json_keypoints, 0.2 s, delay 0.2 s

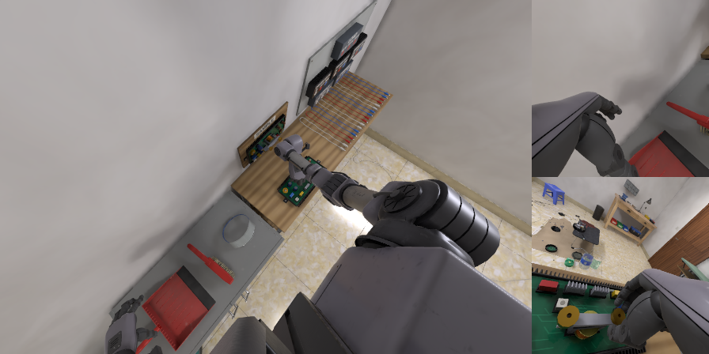R 297 -418 900, 0 0 -100, -87 50 0, 30, tips 15 24 124, 22 69 125, 5 69 126, -11 40 66, -27 38 59. L 345 373 1114, 6 7 -100, -98 17 -4, 96, tips 15 12 123, 26 -105 124, 5 -106 125, -16 -106 122, -40 -102 103. Base. Camera 197 -42 1805, 24 -27 -93, -75 -66 0
{"right": {"points": [297.3, -417.8, 1019.7, 319.0, -430.1, 899.7, 275.4, -405.2, 899.8], "thumb": [14.8, 24.2, 124.4], "index": [22.5, 69.4, 125.5], "middle": [5.0, 69.3, 125.7], "ring": [-11.3, 39.8, 65.6], "little": [-27.1, 37.7, 59.1]}, "left": {"points": [337.8, 364.5, 1234.0, 287.6, 382.5, 1111.9, 401.8, 363.0, 1117.1], "thumb": [15.0, 12.0, 123.1], "index": [25.9, -105.4, 124.4], "middle": [5.0, -106.2, 125.3], "ring": [-16.1, -106.4, 121.7], "little": [-39.7, -102.0, 103.2]}, "base": [0.0, 0.0, 0.000]}

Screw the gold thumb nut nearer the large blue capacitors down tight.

{"right": {"points": [297.3, -417.7, 1020.1, 314.2, -428.4, 900.1, 280.2, -406.7, 900.2], "thumb": [14.8, 29.3, 124.4], "index": [21.5, 64.4, 125.5], "middle": [5.0, 63.2, 125.7], "ring": [-11.5, 39.7, 65.6], "little": [-27.4, 38.0, 59.4]}, "left": {"points": [337.9, 364.4, 1234.1, 287.6, 382.4, 1111.9, 401.9, 363.0, 1117.1]}, "base": [0.0, 0.1, 0.000]}
